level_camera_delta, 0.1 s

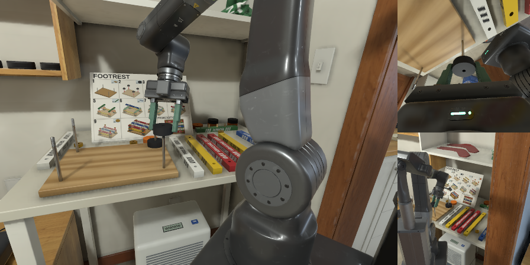R -88 145 494, -7 92 -38, 98 0 -18, 52. Base. Camera 286, 1 30 95, 100 -4 0

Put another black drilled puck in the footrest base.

R500517500500500500490 B500500500
